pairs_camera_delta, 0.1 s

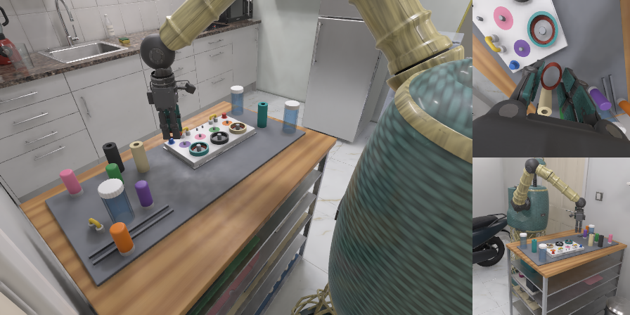R -199 -86 790, 1 80 59, 5 59 -80, 35. Base. Camera 546, -2 -80 -60

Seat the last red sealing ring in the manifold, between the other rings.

position x=+41 y=-14 z=+32 rotation rx=+0.1 ry=-1.2 rz=-1.1 grip=-1 | base forward=+0 left=+0 turn_left=+0.0
